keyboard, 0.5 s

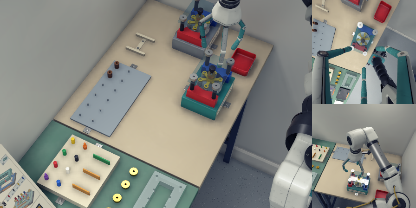R 239 1174 1099, 0 100 0, 83 0 -55, 90, tips 0 -52 200, 44 25 199, -44 25 199. Base. Camera 1439, 3 80 60, 100 -4 0

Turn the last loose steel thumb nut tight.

> r1
